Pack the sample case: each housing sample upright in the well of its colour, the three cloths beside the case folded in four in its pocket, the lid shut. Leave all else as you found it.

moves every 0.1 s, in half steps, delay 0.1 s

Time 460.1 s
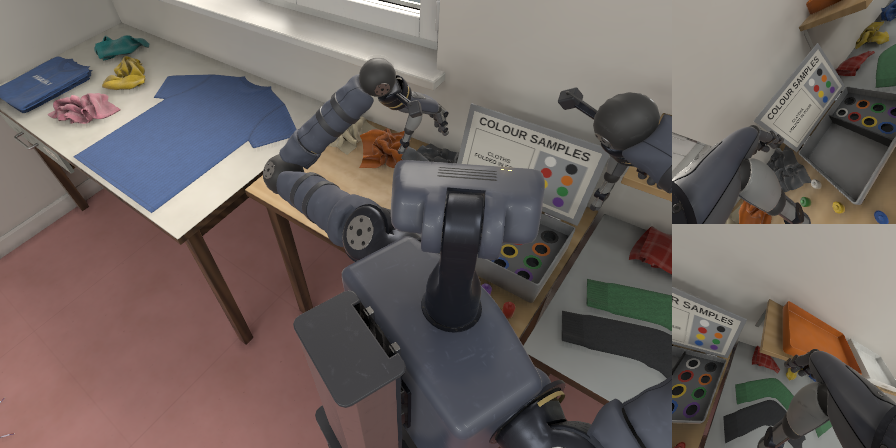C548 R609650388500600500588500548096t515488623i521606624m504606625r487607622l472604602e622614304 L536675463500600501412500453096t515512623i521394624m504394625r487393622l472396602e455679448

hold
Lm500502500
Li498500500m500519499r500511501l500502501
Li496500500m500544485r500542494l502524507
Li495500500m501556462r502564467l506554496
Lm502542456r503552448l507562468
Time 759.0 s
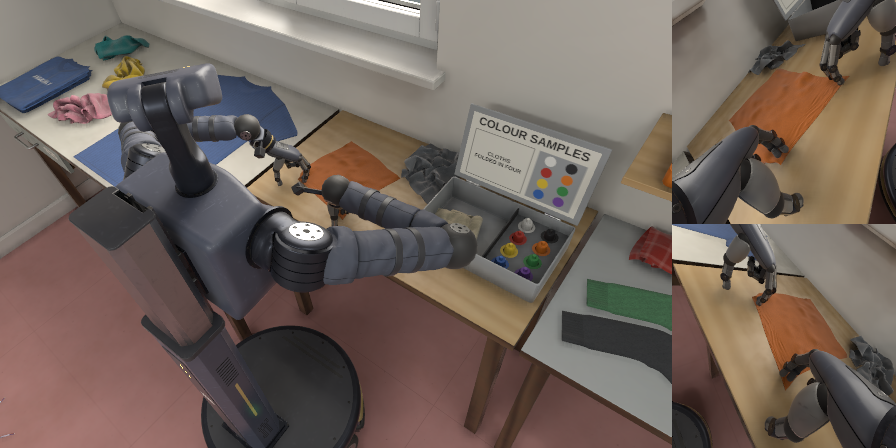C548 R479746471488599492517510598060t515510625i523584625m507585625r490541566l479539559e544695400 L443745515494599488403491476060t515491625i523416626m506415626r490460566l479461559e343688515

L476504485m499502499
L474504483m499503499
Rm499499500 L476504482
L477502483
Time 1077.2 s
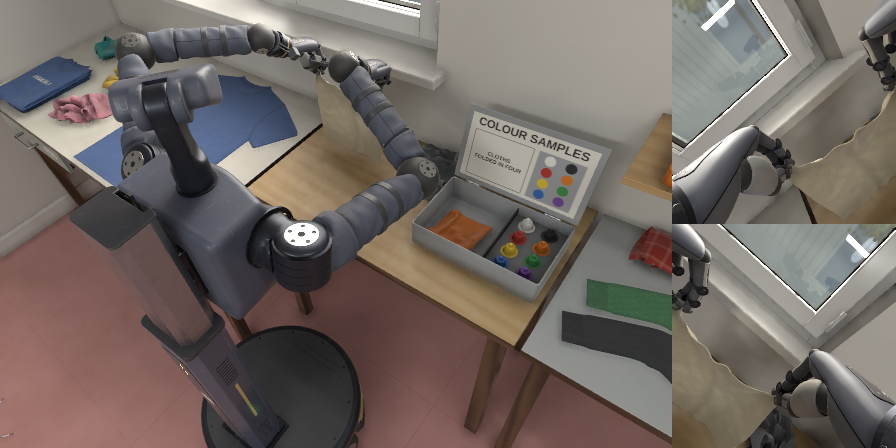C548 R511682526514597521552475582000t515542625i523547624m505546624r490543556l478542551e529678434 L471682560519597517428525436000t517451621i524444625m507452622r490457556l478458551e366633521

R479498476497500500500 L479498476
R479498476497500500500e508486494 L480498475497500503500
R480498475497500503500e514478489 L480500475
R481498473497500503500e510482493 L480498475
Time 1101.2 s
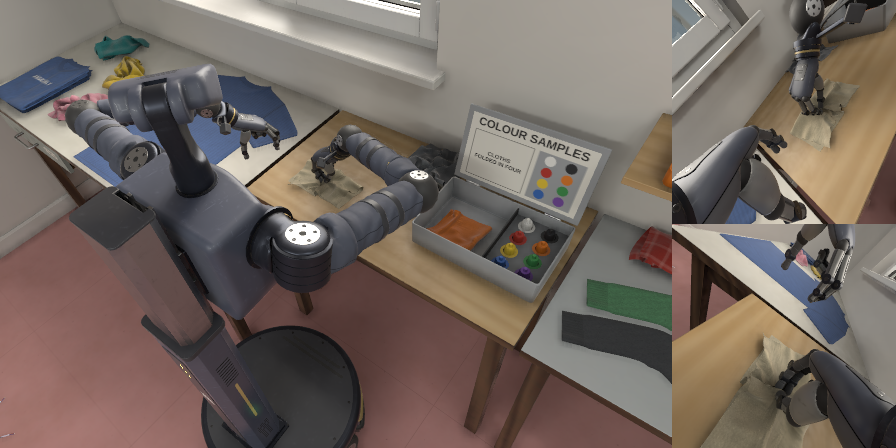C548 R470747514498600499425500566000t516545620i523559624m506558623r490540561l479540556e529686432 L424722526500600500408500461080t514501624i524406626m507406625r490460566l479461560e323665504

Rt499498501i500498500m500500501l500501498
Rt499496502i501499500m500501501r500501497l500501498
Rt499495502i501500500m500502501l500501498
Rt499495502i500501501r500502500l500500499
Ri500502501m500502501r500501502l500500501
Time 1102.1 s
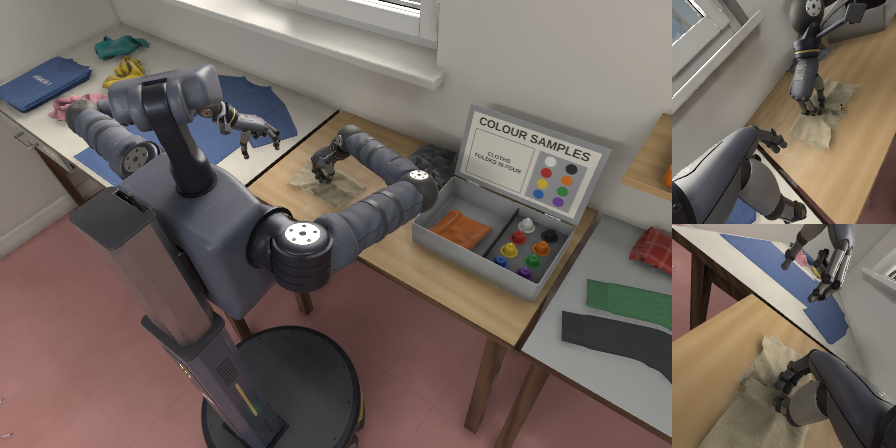C548 R470746514498600499425499566007t515538624i523560625m506561625r490541560l479540554e529686432 L424722526500600500408500461080t514501624i524406626m507406625r490460566l479461560e323665504

R500498500r500500502
R501494499t500496501i500502501m500502501r500500502l500500502
R501490499t500491501i500507501m500506501
R503486497t500488500i500510500m500509500r499500502
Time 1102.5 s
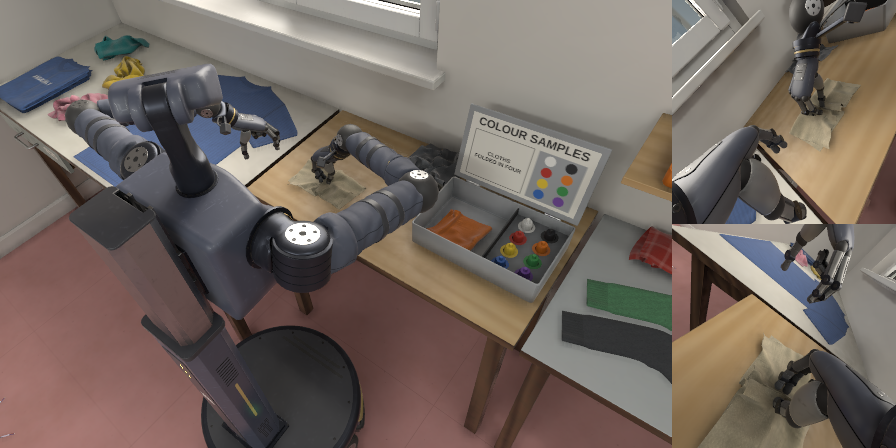C548 R470746514498600499425500566010t515536624i523560625m506561625r490541563l479539557e529686432 L424722526500600500408500461080t514501624i524406626m507406625r490460566l479461560e323665504

R503486497t500492500i500506500m500506500l500500502
R503492497t500488500i500511500m500511500
R501498496t500490500i500509500m500509500r500499501
R500506497
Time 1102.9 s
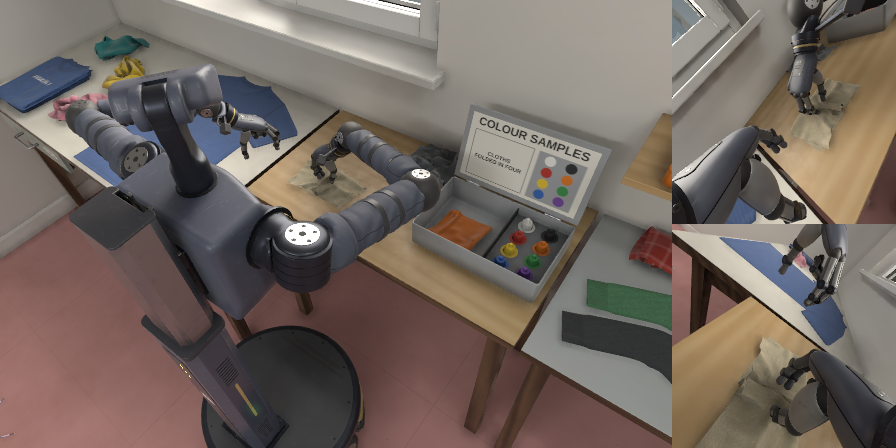C548 R471744514498600499425499566031t515524624i523570626m506570625r490541565l479539559e530685432 L424722526500600500408500461080t514501624i524406626m507406625r490460566l479461560e323665504

R500510500
R500512500
R500512500
R500510500
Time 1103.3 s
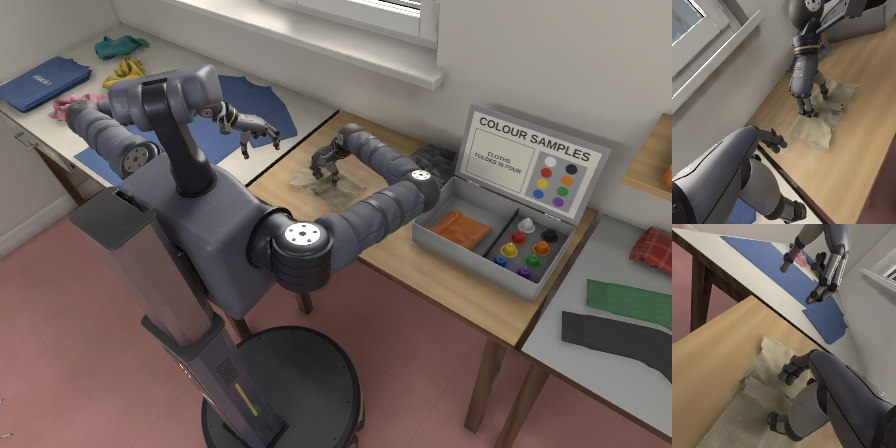C548 R471745513498600499425500566046t515516624i523577625m506577625r490540566l479539560e530686432 L424722526500600500408500461080t514501624i524406626m507406625r490460566l479461560e323665504

R500506500
hold
Rt500501500
Rt500507500i500497500m500497500l500500499
Rt501513498i500494499m500495499r500500497l500500497
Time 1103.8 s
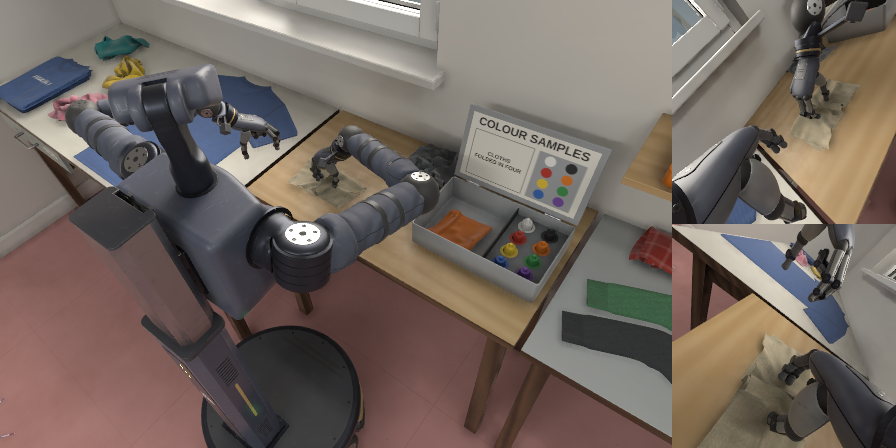C548 R471747513498600499425499566046t515516624i523577625m506577625r490540566l479539560e530687432 L424722526500600500408500461080t514501624i524406626m507406625r490460566l479461560e323665504

Rt501517497i500492499m500492498l501500497
Ri500493499m500493499r500500497
Rt500506500r500500497l501501498
Rt500500501l500500498
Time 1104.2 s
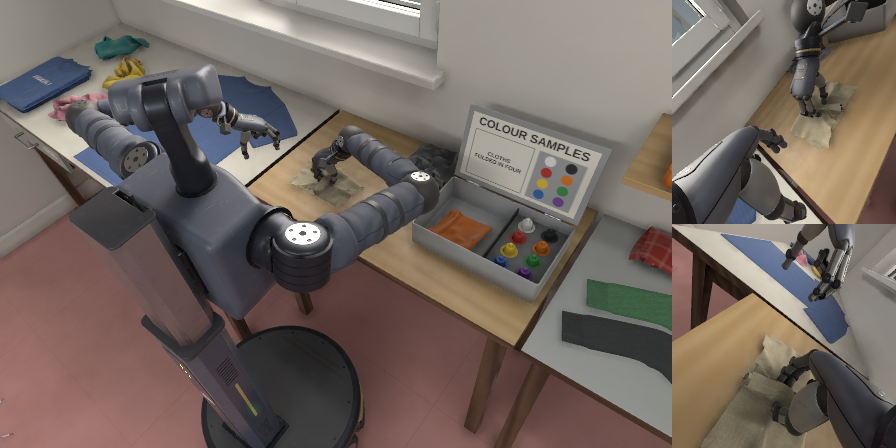C548 R471747513498600499425500566023t516532622i523570625m506570624r490540563l479539557e530687432 L424722526500600500408500461080t514501624i524406626m507406625r490460566l479461560e323665504

Rt500497501i500500501m500500501r500500499l500500499
Rt499493502i500502501m500502501r500500502l500500502
Rt499490502i500504501m500504501l501499503
Rr500500502
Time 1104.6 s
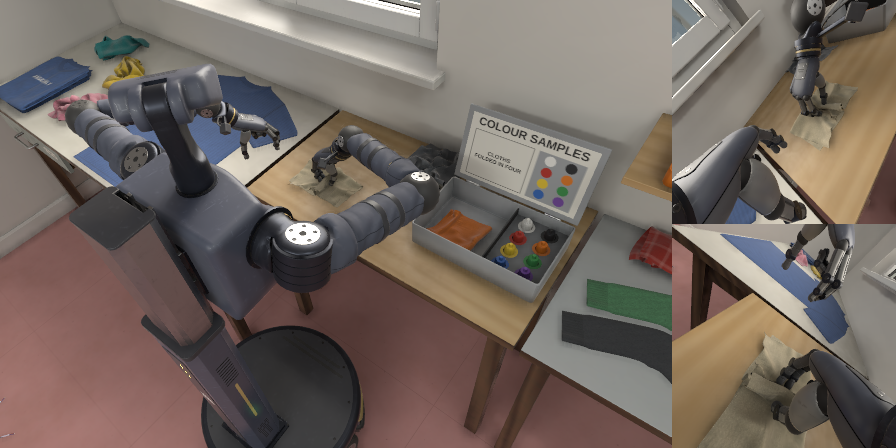C548 R471747513498600499425499566028t515527624i523570625m506570625r490540563l479540557e530687432 L424722526500600500408500461080t514501624i524406626m507406625r490460566l479461560e323665504

Rt500494500i500503500r500500502l500499502
Rt500495500r500500502l500500502
Rr500500502
Rt500500501i500498500m500499500
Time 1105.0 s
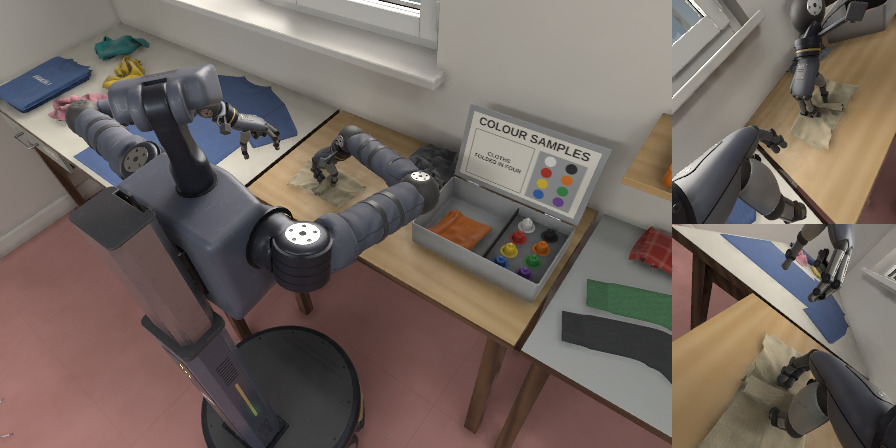C548 R471747513498600499425500566036t515521624i523572625m506572625r490540565l479539559e530687432 L424722526500600500408500461080t514501624i524406626m507406625r490460566l479461560e323665504

Rt501507499m500497499
Rt501516497i500494499m500494498r500501498l500500498
Rt502521495i499491498m499491498r500500497l501500497
Rt501517495i499491498
Rt501509498m500495499r500500497l501501497
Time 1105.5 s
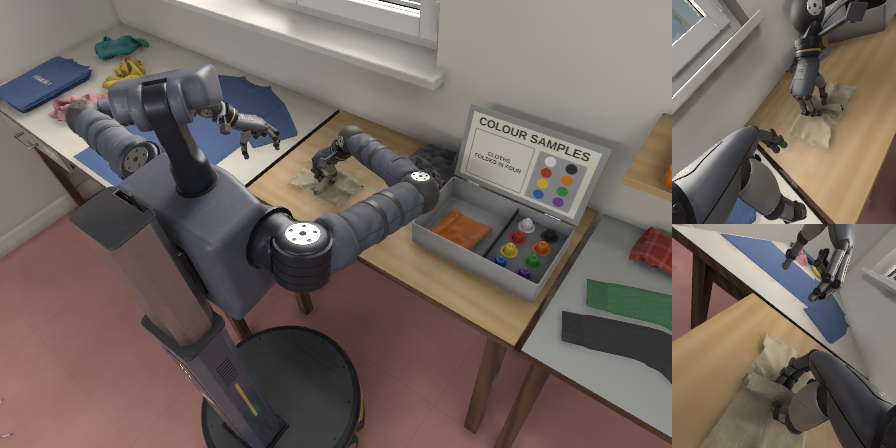C548 R471747513498600499425500566017t516534622i523566624m506566623r490540564l479539558e530687432 L424722526500600500408500461080t514501624i524406626m507406625r490460566l479461560e323665504

Rt500500501i500498500m500498500r500500497
Rt499494503i501501501m500500501l500500498
Rr500500497l500500498
Rt499494502m500501501l500500498
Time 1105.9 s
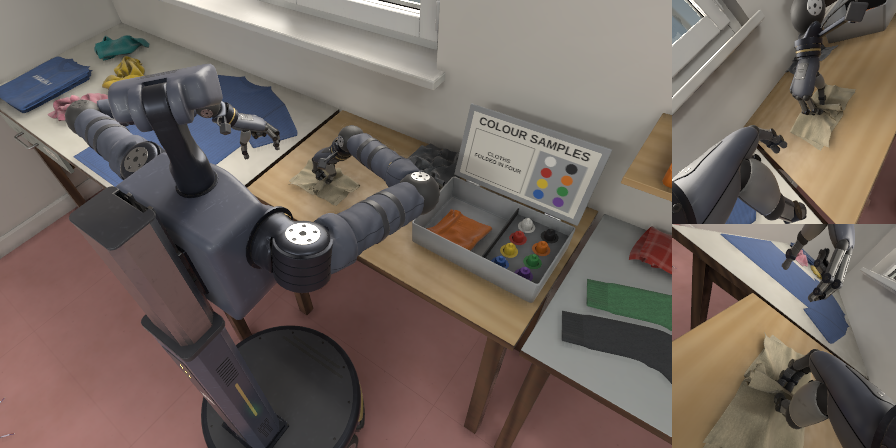C548 R471747513498600499425500566007t516540621i523562624m506562623r490540561l479540555e530687432 L424722526500600500408500461080t514501624i524406626m507406625r490460566l479461560e323665504

Ri500500501r500501499l500501499
Rt500497501r500502500
Rt500497501i500501501m500500501r500501502l500500502
Ri500501500
R501500499t500497501m500501501
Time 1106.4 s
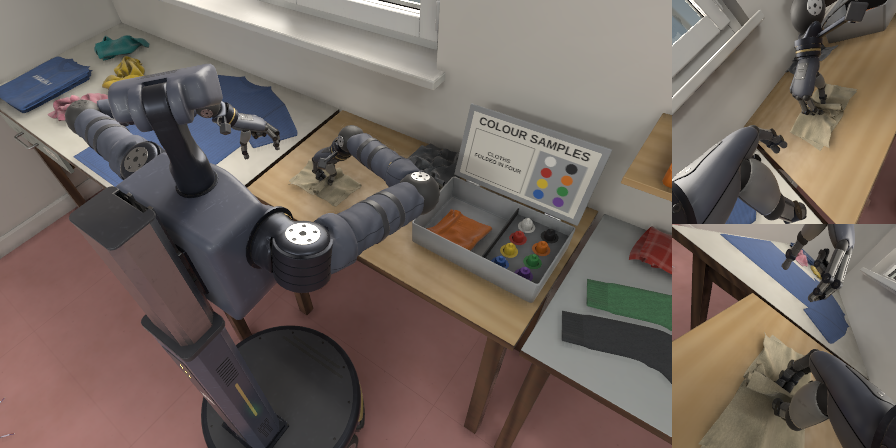C548 R471747513498600499425499566014t515533624i523563625m506563625r490541560l479540554e530687432 L424722526500600500408500461080t514501624i524406626m507406625r490460566l479461560e323665504

Rt500497500i500502500r500499503l500500503
R503502497t500496500m500502500r500498504l500500503
R503502497t500498500i501500500m501500500
R503500497i500501500r500500503l501499503
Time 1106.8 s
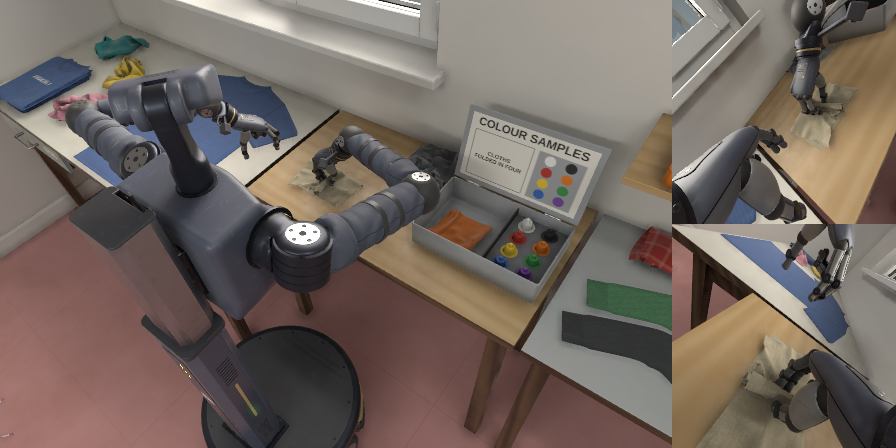C548 R471747513498600499425499566019t515530624i523564625m506564625r491540564l478540557e530687431 L424722526500600500408500461080t514501624i524406626m507406625r490460566l479461560e323665504

Rt500506499i500498499m500497499r500501501l501499501
R501500499t501513497i499494499m499494498r500501498l500500499
R501498499t502519494i499491498m499491497l500500497
Rt502516494i499492498m500492497r500500497l501500497
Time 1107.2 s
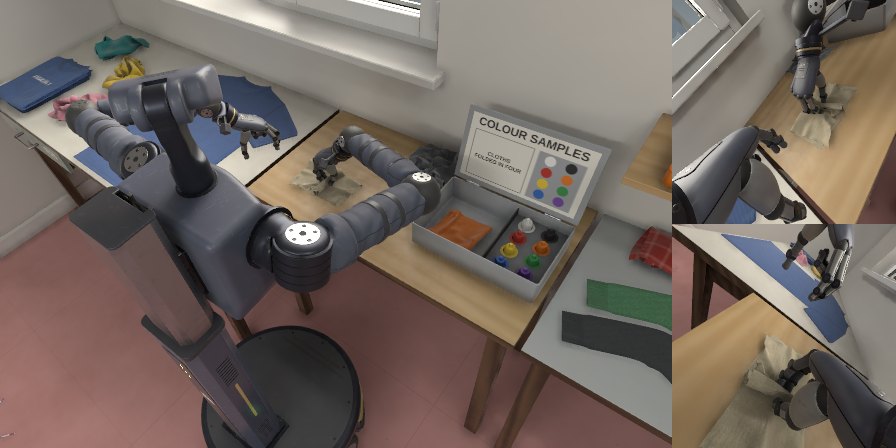C548 R471747513498600499425500566008t516538622i523561624m506560624r491540564l479539558e530687431 L424722526500600500408500461080t514501624i524406626m507406625r490460566l479461560e323665504

R500496500t501511496i499494498m500494498r500500497l501501498
R500496500i499494498l501501498
R500496500t501511496m500494498r499500497l500500498
R500494500i499493498m500493498l500500498
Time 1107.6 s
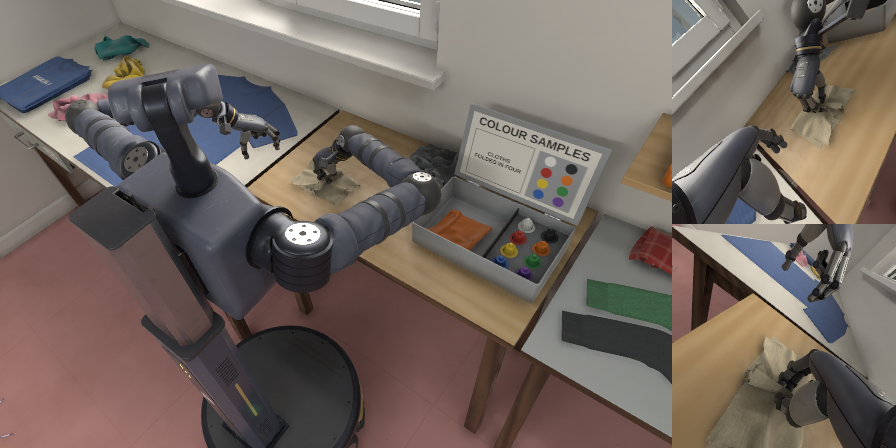C548 R471746513498600499425500566001t516542621i523558624m506558623r491540561l479540555e530686431 L424722526500600500408500461080t514501624i524406626m507406625r490460566l479461560e323665504

R500490500t501512496r500501497l500500498
R501488499i499492498m499493497l500501498
R501488499t501513495m499492497r500501498l500501498
R500486500i499491497r499501498
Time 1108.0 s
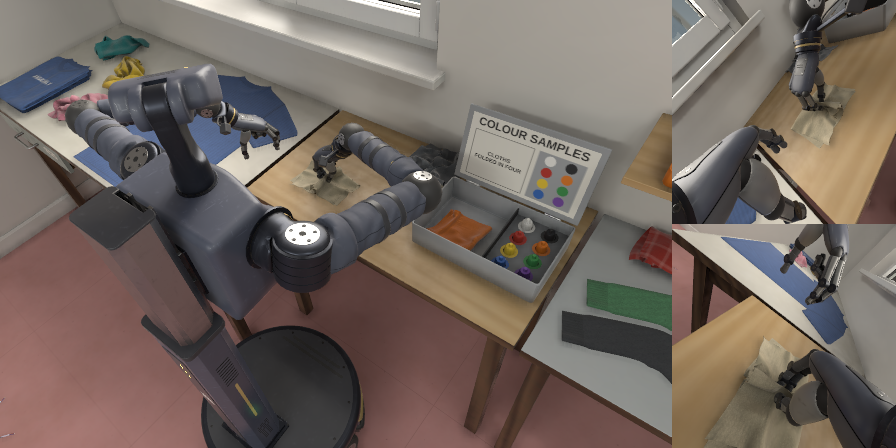C548 R472744513498600499425500566001t516542622i523558625m506557624r490541558l479540552e531686431 L424722526500600500408500461080t514501624i524406626m507406625r490460566l479461560e323665504

R500482500t501514494l500501499
R500482500m500491496r500501499
R500480500r500502499
R500480500e503482503
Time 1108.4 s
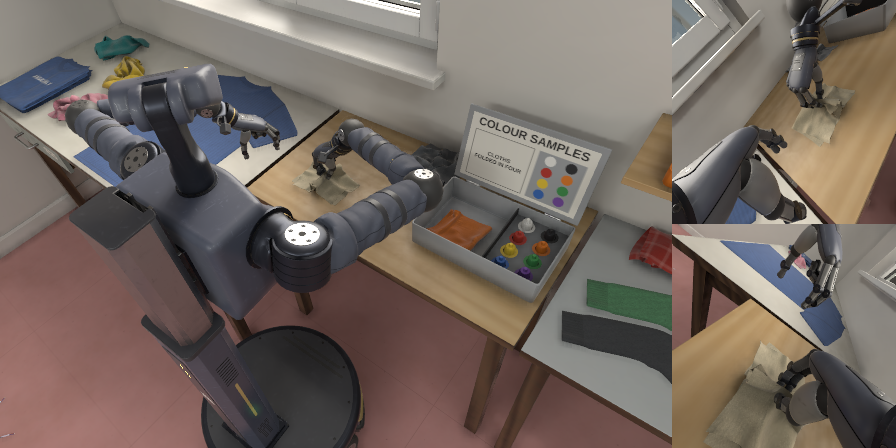C548 R472741513498600499425500566001t516542622i523558625m507557624r490542556l478542551e531684431 L424722526500600500408500461080t514501624i524406626m507406625r490460566l479461560e323665504

R500482500
R500490500
hold
hold
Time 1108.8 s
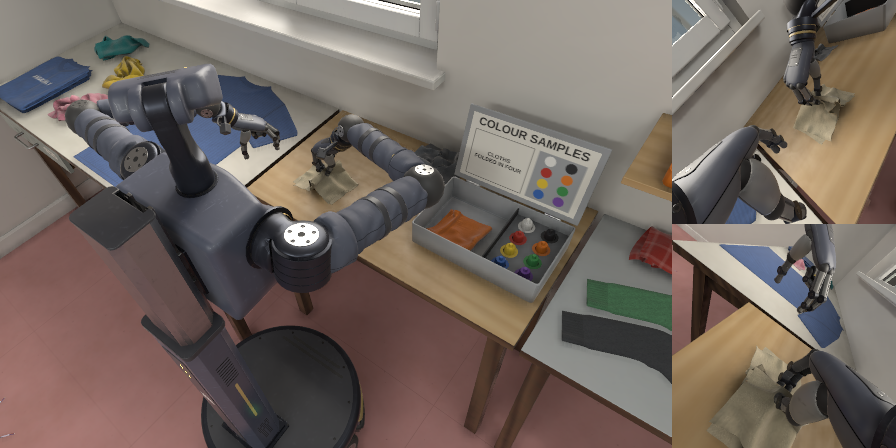C548 R471738513498600499425500566001t516542622i523558625m507557624r490543556l478542551e532681431 L424722526500600500408500461080t514501624i524406626m507406625r490460566l479461560e323665504

R500494500
R500488500
R500476500
R501468499
R503460500 L501498499
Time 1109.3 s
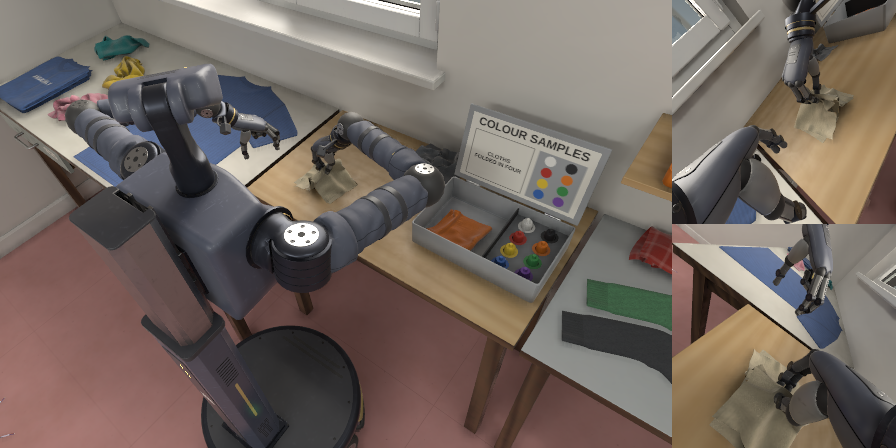C548 R472734513498600499425499566001t516542622i523558625m507557624r490543556l478542551e532679431 L424722526500600500408500461080t514501624i524406626m507406625r490460566l479461560e323665504

R503454500
R506450500499500499500 L501498499500502500500
R508450497499498496500 L501496499
R513452496499498496500 L504496499500502500500
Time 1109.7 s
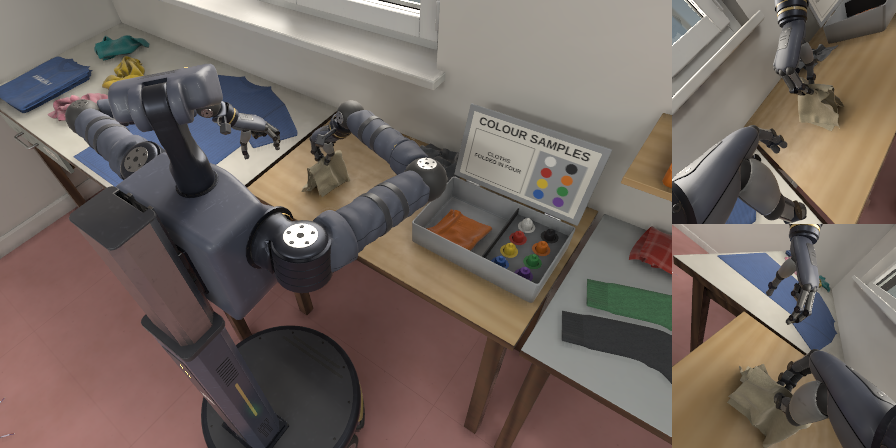C548 R472726513499600499425500566001t516542622i523558625m507557624r490543556l478542551e533676431 L424722526500600500408500462080t514501624i524406626m507406625r490460566l479461560e323665504

R514454494499498496500e506468497 L507496499
R518458493499498496500e506468497 L507496499500502500500
R520464491499498496500e508474491 L507494499t501499500
R524470490496500496500 L508494497500504500500
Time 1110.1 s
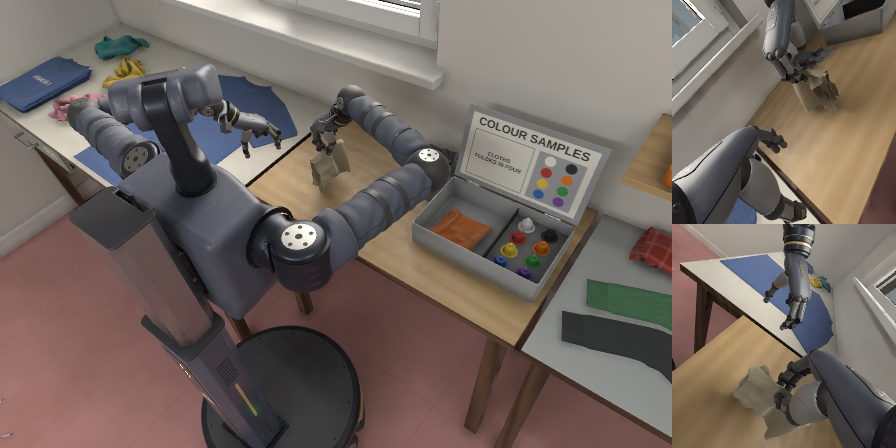C548 R475716512502600498424503565001t516542622i523558625m507557624r490543556l478542551e534669431 L425721526500600500407500463080t514501624i524406626m507406625r490460566l479461560e324664505

R527472487496500496500 L511492497500508500500m500501500
R530476484496500496500 L516492496500508500500m499500500
R534478483496500496500 L518492496500508500500t500499500m500501500
R537478480496500496500 L523492494500508500500i500501500
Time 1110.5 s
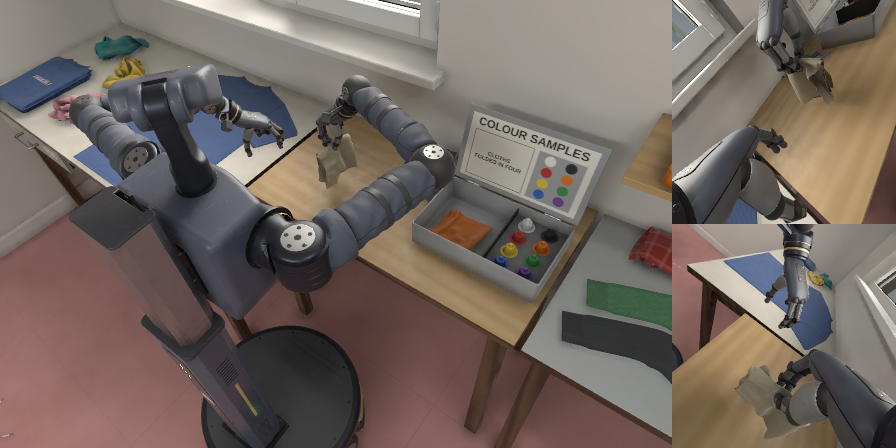C548 R482709508506600495424508565001t516542622i523558625m507557624r490543556l478542551e537665427 L428719525500600500405500468079t515500624i524406626m506407625r490460566l479461560e326662507

R539480477496500496500 L524492493500508500500i499500500
R541482476496500496500 L525494491500506500500i500501500
R542484474496500496500e518484470 L525494491500506500500t500499500i499500500
R544486473497500494500 L528492491500508500500i500501500e524478518
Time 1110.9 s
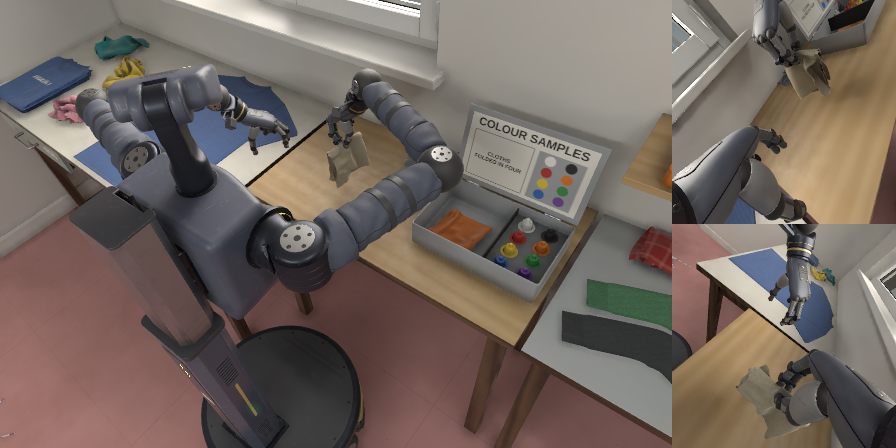C548 R489706504508599492425511565001t516542622i523558625m507557624r490543556l478542551e539663423 L432718524500600500404500472077t515499624i524407626m507407625r490460566l479461560e330661510

R544488473497500494500 L528492491500508500500i501500500m500501500
R542490474496500496500 L530494493501506499500i500501500
R542492474494500494500 L528496491500506500500i500499500
R541494476494500494500 L527496493500508500500i500501500
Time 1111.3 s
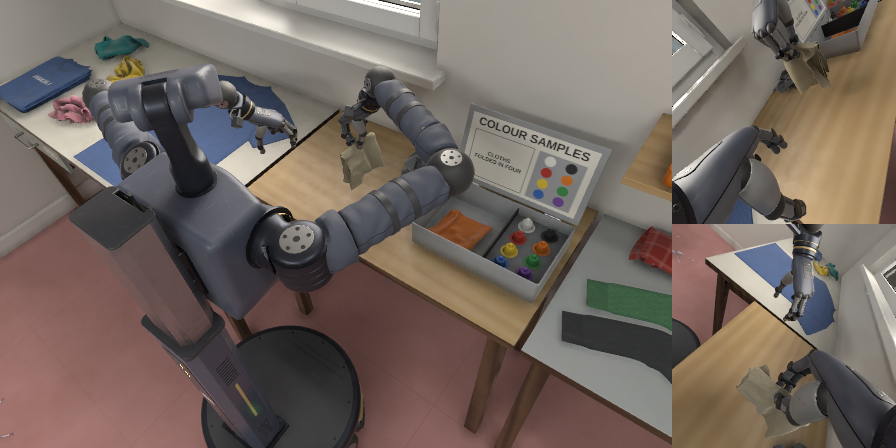C548 R500703498512599490425516564001t516542622i523558625m507557624r490543556l478542551e544660416 L439717522500600500403500478076t515499624i524407626m507408625r490460566l479461560e337656515

R539494477496500496500 L527496493500508500500i500499500
R539496477496500496500 L525498491500508500500t500495500i500502500m500503500l500500499
R539496477 L525498491500508500500t500499500i500502500m500501500l501500500
R541496476496500496500 L527498493500506500500t500495500i500503500m500503500
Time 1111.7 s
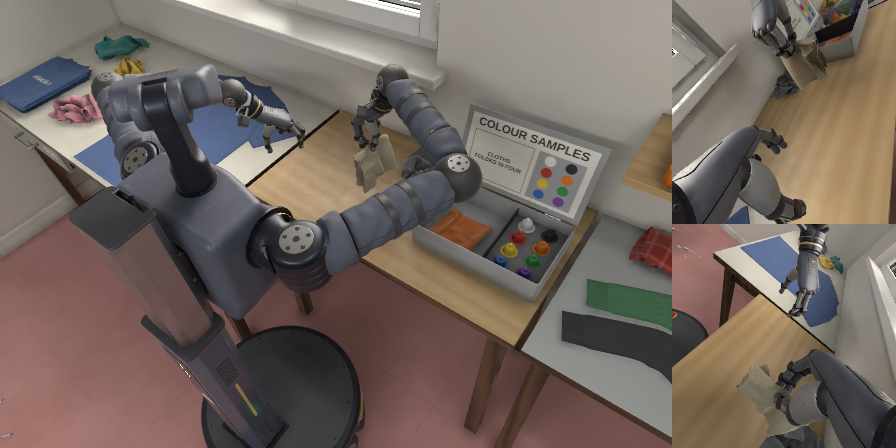C548 R507702493515598487426520564001t516542622i523558625m507557624r490543556l478542551e545660413 L444716520500600500401500483075t515498624i524407626m507409625r490460566l479461559e341654517

R541496476496500496500 L528498494501506499500t500501500m499500500l500500501
R539496477496500496500e508490477 L530498493501508499500
R538498476496500496500 L528498491500508500500
R539498474 L528498491500508500500
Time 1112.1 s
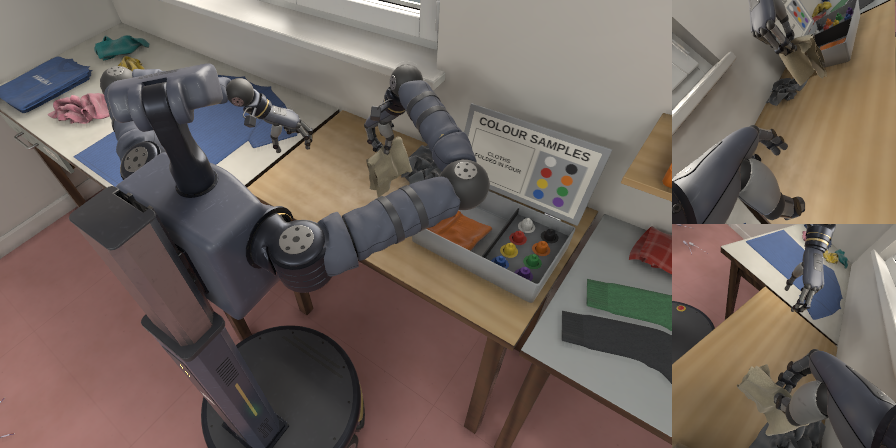C548 R516701488518597484426524563001t516542622i523558625m507557624r490543556l478542551e548659407 L450716519500600500401500488071t515496624i524410625m506410625r490460566l479461560e347653520

R539498474496500496500 L528498491500508500500t500499500m501500500
R541498476497500494500 L531498491500506500500t500499500
R541498476497500494500 L531498491500506500500
R539498474496500496500 L530498493500508500500i500501500m500501500
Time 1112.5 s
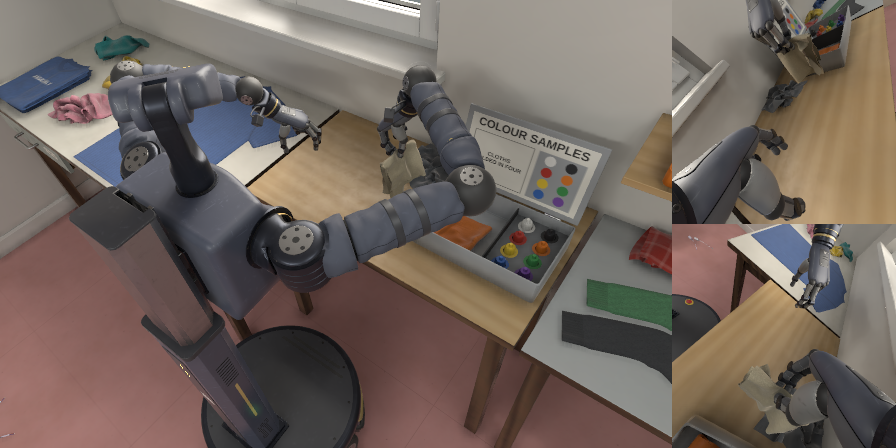C548 R525701483521596482427527563001t516542622i523558625m507557624r490543556l478542551e549658402 L456715517500600500400500494071t515496624i524410625m506410625r490460566l478461560e354651523

R539498474496500496500 L530498493500508500500i500500499e531488508
R539498474496500496500 L531500491499506499500t500495500i500502500m500503500r500500499l501500499
R539498474496500496500 L531500491499506499500t500499500i500501500m500501500r500500501
R539500474496500496500e504492479 L531500491500508500500
